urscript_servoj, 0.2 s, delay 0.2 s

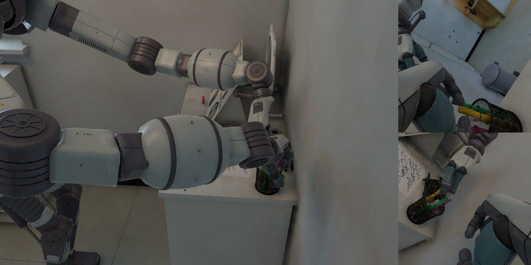R joints 96 56 -92 78 118 -31 -72, 867 -346 208, 43 -2 -90, 38 91 16, 10, tips 24 36 133, 26 80 135, 9 54 93. L joints 76 3 -46 48 85 -68 -98, 865 -157 147, 32 -30 -90, 39 91 -16, 10, tips 24 -36 133, 26 -80 135, 8 -54 92. Torso joints 513. Base. Camera 612 -1067 864, 3 82 -57, 100 -5 -2
servoj([1.6720, 0.9726, -1.6112, 1.3535, 2.0643, -0.5365, -1.2631]) # right
rq_move(233) # right
set_thumb([0.024, 0.036, 0.133]) # right
set_index([0.026, 0.080, 0.135]) # right
set_middle([0.009, 0.054, 0.093]) # right
servoj([1.3230, 0.0519, -0.8051, 0.8398, 1.4844, -1.1845, -1.7046]) # left
rq_move(233) # left
set_thumb([0.024, -0.036, 0.133]) # left
set_index([0.026, -0.080, 0.135]) # left
set_middle([0.008, -0.054, 0.092]) # left
set_torso([0.513])
set_base([0.000, 0.000, 0.0000])

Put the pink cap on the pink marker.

servoj([1.6743, 0.9732, -1.6137, 1.3570, 2.0605, -0.5348, -1.2582]) # right
servoj([1.2964, 0.1254, -0.7980, 0.9889, 1.4601, -1.1856, -1.5906]) # left
rq_move(231) # left
set_index([0.026, -0.081, 0.135]) # left
set_middle([0.008, -0.055, 0.092]) # left
set_base([0.000, 0.000, -0.0004])
